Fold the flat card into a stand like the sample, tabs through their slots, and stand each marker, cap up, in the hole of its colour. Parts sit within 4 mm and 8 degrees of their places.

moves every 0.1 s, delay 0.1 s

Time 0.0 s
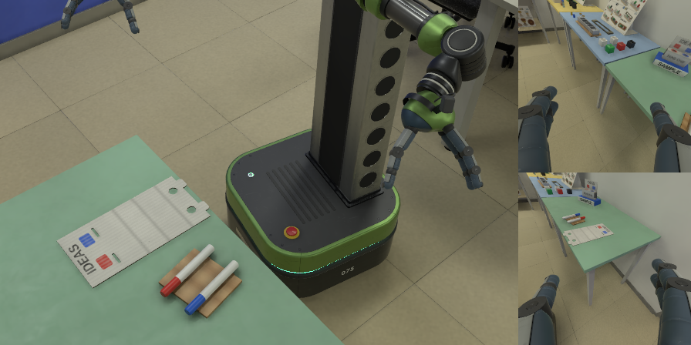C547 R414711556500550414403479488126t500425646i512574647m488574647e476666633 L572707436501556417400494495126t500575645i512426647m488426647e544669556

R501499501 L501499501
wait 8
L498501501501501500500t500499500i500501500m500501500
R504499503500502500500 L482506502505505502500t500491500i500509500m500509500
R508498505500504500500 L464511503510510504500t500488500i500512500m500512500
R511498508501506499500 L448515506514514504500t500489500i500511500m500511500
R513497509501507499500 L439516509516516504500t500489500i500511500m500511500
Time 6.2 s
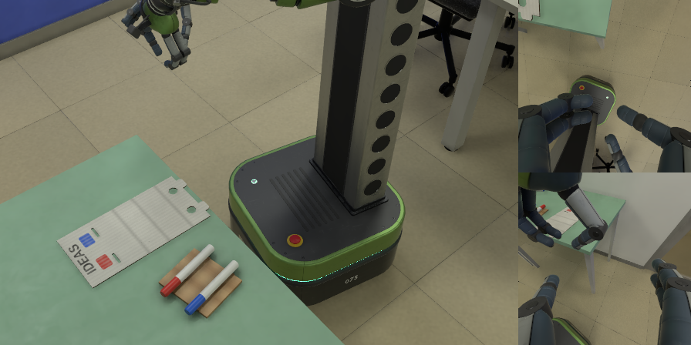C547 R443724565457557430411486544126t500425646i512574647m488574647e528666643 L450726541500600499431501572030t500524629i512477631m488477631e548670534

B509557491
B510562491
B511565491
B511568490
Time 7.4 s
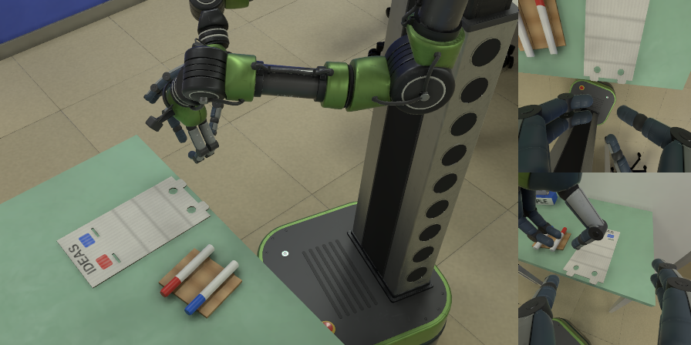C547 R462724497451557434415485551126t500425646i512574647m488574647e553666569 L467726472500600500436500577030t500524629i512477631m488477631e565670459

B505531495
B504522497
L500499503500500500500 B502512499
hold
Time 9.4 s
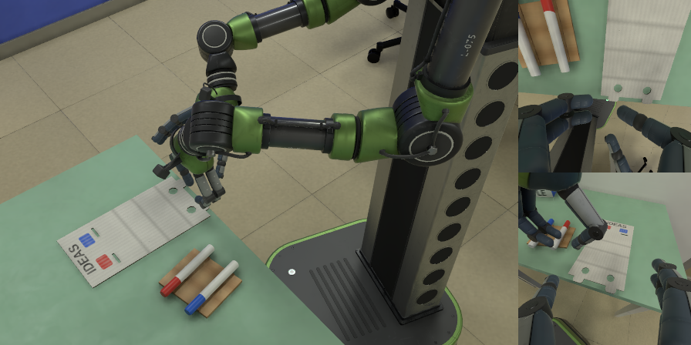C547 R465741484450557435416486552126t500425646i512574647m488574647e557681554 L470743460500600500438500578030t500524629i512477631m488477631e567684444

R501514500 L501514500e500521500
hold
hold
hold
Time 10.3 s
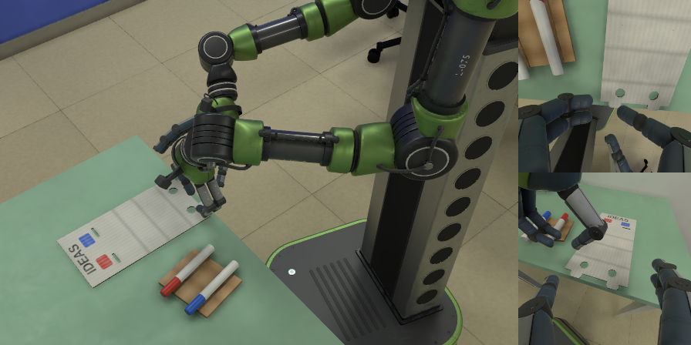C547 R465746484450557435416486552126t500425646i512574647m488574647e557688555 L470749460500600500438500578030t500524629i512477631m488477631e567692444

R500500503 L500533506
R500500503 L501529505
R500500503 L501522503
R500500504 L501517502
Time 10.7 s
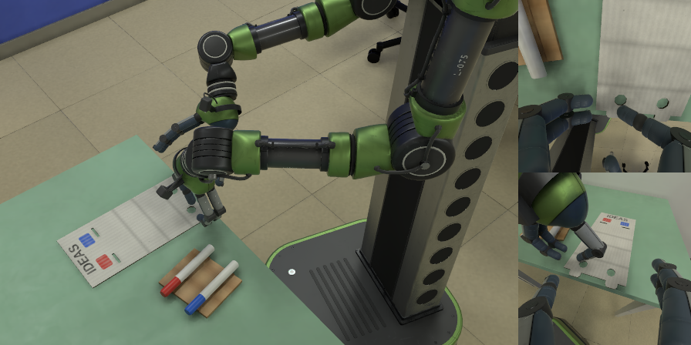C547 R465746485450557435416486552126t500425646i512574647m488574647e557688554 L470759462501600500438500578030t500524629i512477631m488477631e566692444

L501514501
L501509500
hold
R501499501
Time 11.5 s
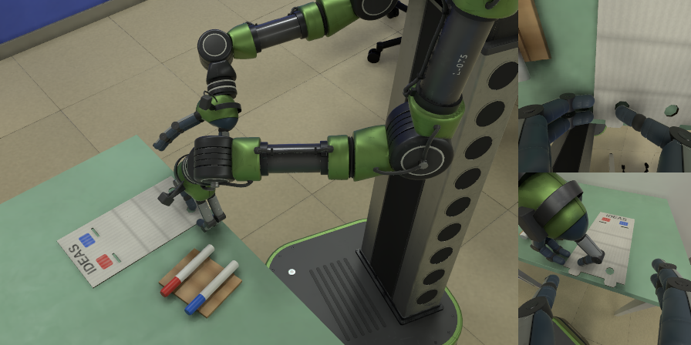C547 R465746486450557435416486552126t500425646i512574647m488574647e558688554 L469763462500600500438499578024t500521628i512480630m488480630e565692444

Lt500501501i500501500m500501500
Lt500498500i500501499m500502499
L502502499500500499500t500498499
L502497499501500498500t500497499i500502499m500502499
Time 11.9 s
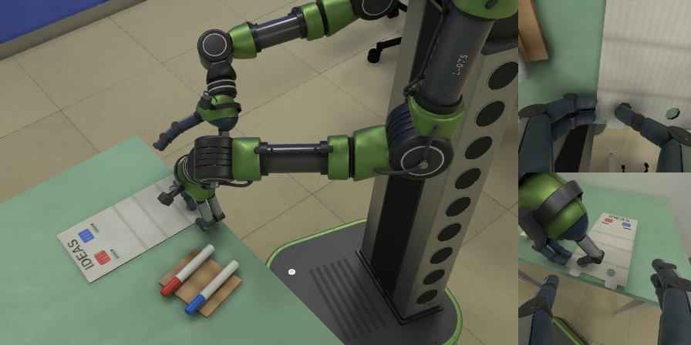C547 R465746486450557435416486552126t500425646i512574647m488574647e558688554 L469763462499600500438499578021t500521628i512483630m488483630e565692444

L502492499501500497500
L501487499502500496500
R501500500 L500483499504500495500
L499480498505500494500t500497499i500502499m500503499
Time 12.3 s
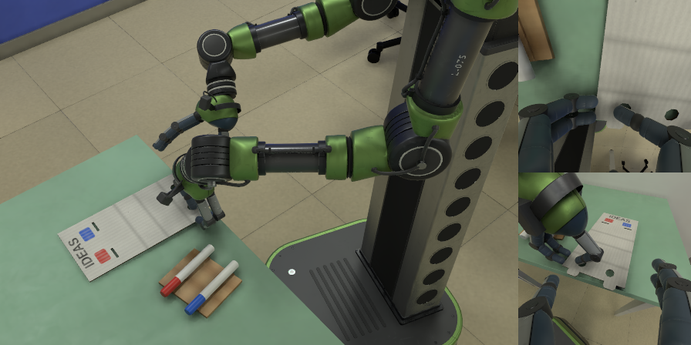C547 R465746486450557435416486552126t500425646i512574647m488574647e558688554 L469760462503600503437500578019t500520628i512484630m488483630e564692444

R498505496498500502500 L498477498507500493500t500496499
R492514487493500505500 L498474497507500491500i500503499m500504499
R487519480490500507500 L498477497506500492500
R484518478490500507500 L498484498504500494500t500495498i500504499
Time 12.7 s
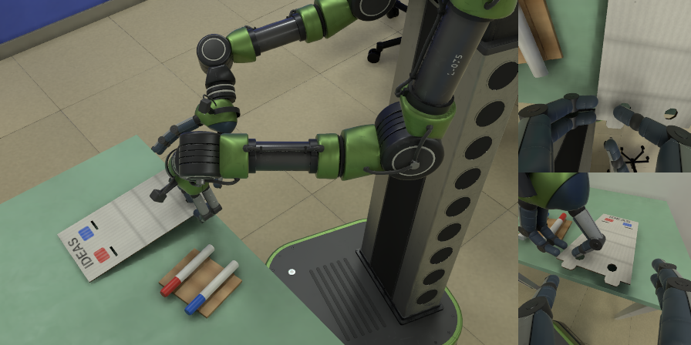C547 R463749483448552432416485552126t500425646i512574647m488574647e555689553 L469753461511599509438500578019t500520629i512484630m488483630e560691444

R484514480492500506500 L500492499
R484511481494500505500 Lm500504498
R488508485
R492505490497500502500
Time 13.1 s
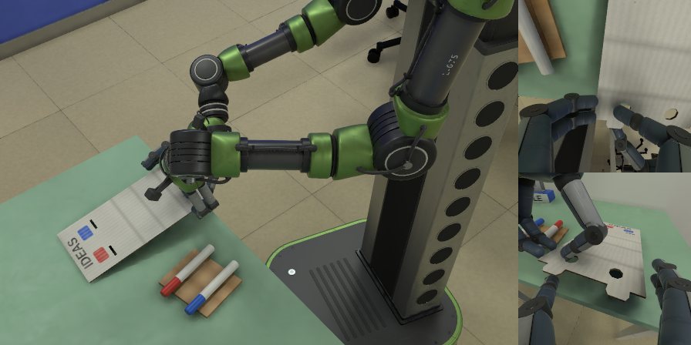C547 R458753478446544429417484554126t500425646i512574647m488574647e549690552 L469751461514598511437500578019t500519629i512484630m488483631e558691444

hold
hold
hold
hold
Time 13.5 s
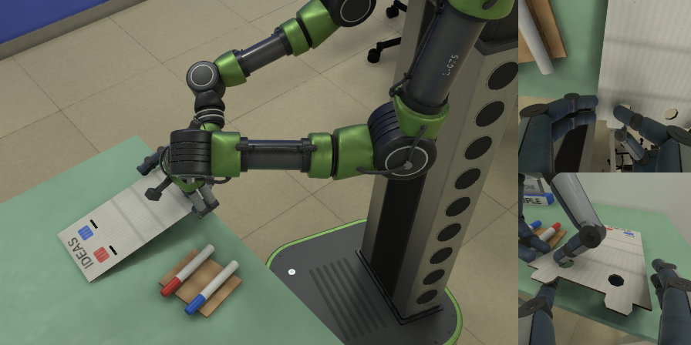C547 R456754476445542428417484554126t500425646i512574647m488574647e546691552 L469751461514598511437500578019t500519629i512484630m488483631e558691444

hold
hold
L501500501
R502499500
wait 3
L501500500t500496499m500503499
Lt500499500i500501500m500501500
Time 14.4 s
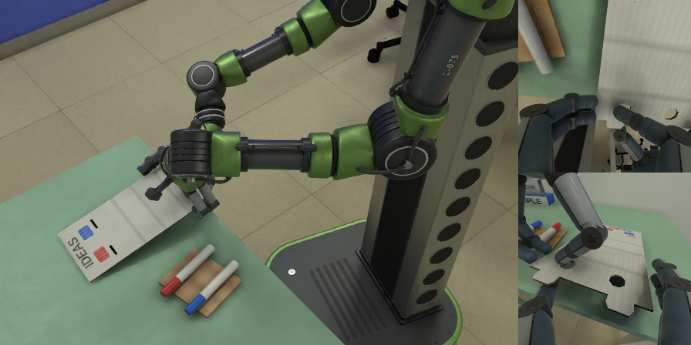C547 R456754476445542428417484554126t500425646i512574647m488574647e546691552 L469751461514598511437500578019t500519629i512484630m488483631e558691444

Lt500501500i500499500m500499500
Lt500502500i500498500m500498500
Lt500504500i500496500m500496500
Li500494500m500495500
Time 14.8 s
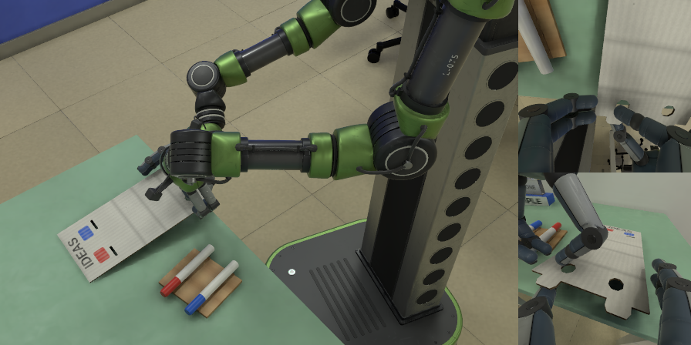C547 R457754476445542428417484554126t500425646i512574647m488574647e546691552 L469751461514598511437500578021t500521629i512483630m488482631e558691444

hold
hold
L501498500t500504500i500496500m500496500
L501490500t500512504i500488503m500488503
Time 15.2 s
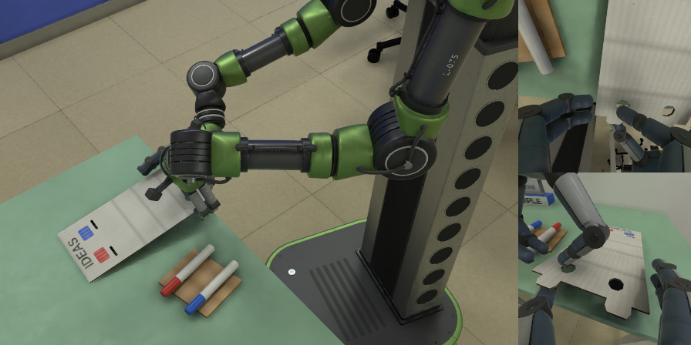C547 R457754476445542428417484554126t500425646i512574647m488574647e546691552 L469751461514598511437500578029t500523629i512477631m488478631e558691444

L499480499501499501500t500519514i500480514m500480514
L488473493504498507500t500517516i500486514m500486514
L475472485508496513500t500511511m500493509
L463477478511494517500i500496504m500496504
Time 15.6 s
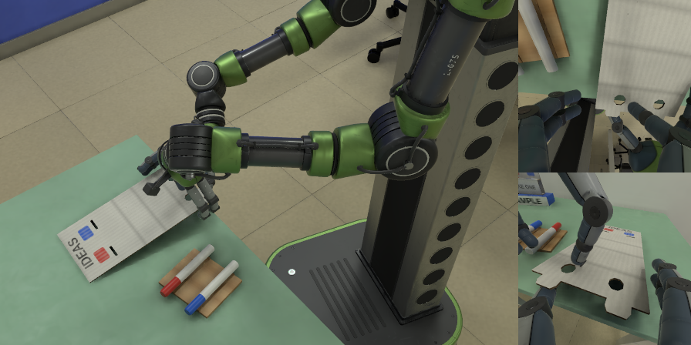C547 R457754476445542428417484554126t500425646i512574647m488574647e546691552 L467746460511598513437497577066t500543643i512459643m488459644e558691444

L455483473513493519500i500497502
L451489471514493520500
L449494470514493521500
L448497470514492522500
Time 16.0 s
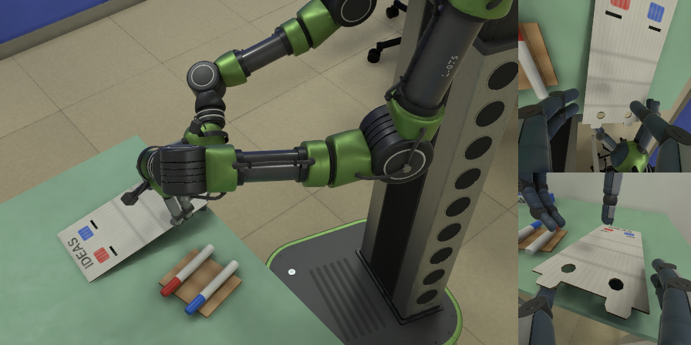C547 R456754476445542428417484554126t500425646i512574647m488574647e546691552 L453740453491596527435474571071t500545645i512456646m488456646e555690441

L448500470513492522500
L449504470513492522500
L449508471513492522500
L453518473513492521500
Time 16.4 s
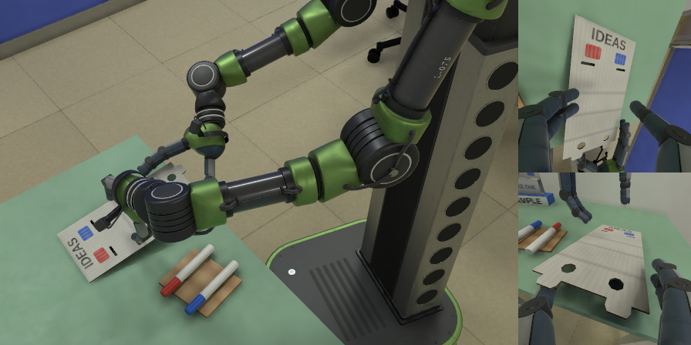C547 R457754476445542428417484554126t500425646i512574647m488574647e546691552 L435741445468586540438449560071t500545645i512456646m488456646e548688437

L459526476513493520500
L472532483509494515500
R500498501 L485532489
R499491501501502500500 L495523496
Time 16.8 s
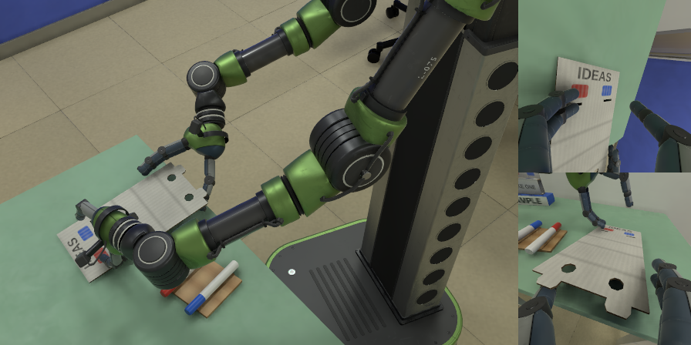C547 R456754476445542428417484554126t500425646i512574647m488574647e546691552 L423748438450572547446431548071t500545645i512456646m488456646e535683430

R497482501501504500500 L500513499
R492468496501504499500
R484457489501503499500 Li500495501m500495501
R474451481501502499500 Li500493501m500493501
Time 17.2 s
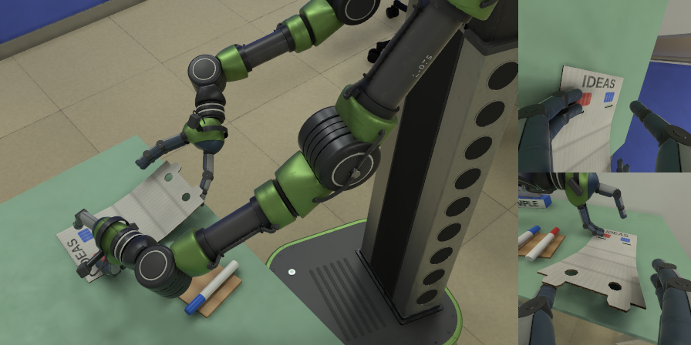C547 R455748475443543430419484556126t500425646i512574647m488574647e548691552 L422752437447571547447429547066t500545645i512461646m488461646e530680428

R467450475502501499500 Li500492501m500492501
R460456470 Li500491501m500491501
R457463467502500498500 Li500490501m500490501
R455473466 Li500489501m500489501
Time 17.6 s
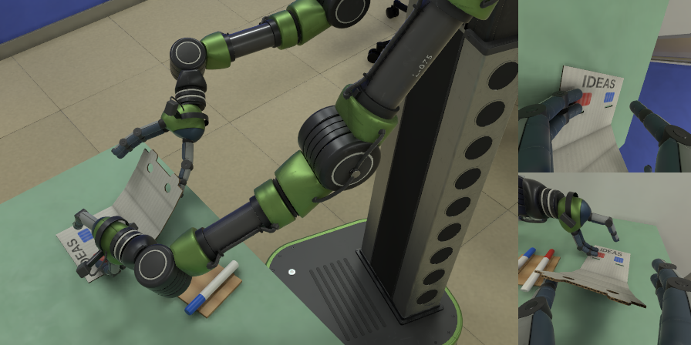C547 R445734468443545431419484557126t500424645i512574647m488574647e542691551 L422752437447571547447430547067t500545645i512461646m488461646e530680428

R455482466 Li500488501m500488501
R461491470501501499500t500502501 Li500488501m500487501
R469496476501501499500 Li500487501m500487501
R484499487 Li500486500m500486500
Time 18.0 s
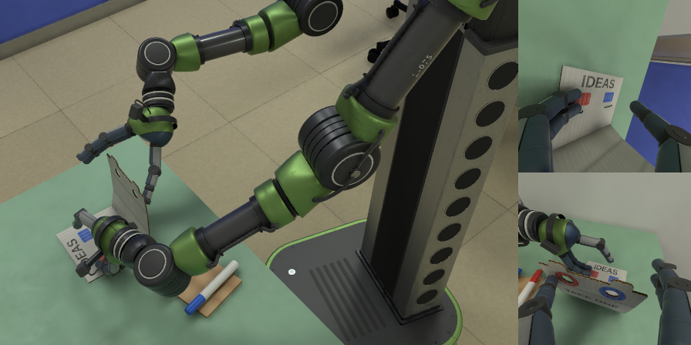C547 R432728459444547432419485556126t500424645i512574647m488574647e527692544 L421751437447571547447430547068t500545645i512460647m488460647e530680428

R499499499t500502501 Lm500486500
R520502515500500501500 Li500485500m500485500
R537505528499500501500t500502501
R548515537498500501500 Li500484500m500484500
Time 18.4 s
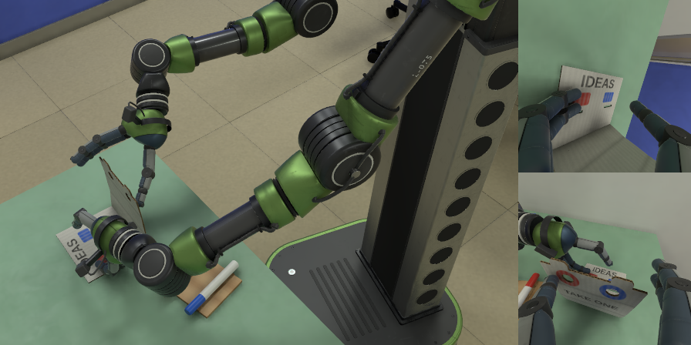C547 R434729460444547432419484556126t500425646i512574647m488574647e528692545 L421751437447571547446430547069t500545645i512459647m488459647e530680428

R551524539498500502500 L502504501
R549534537497500503500 L502489501i500483499m500483499
R544541533497500503500t500501500 L505473503
R535543525497500502500t500499500 L516460511
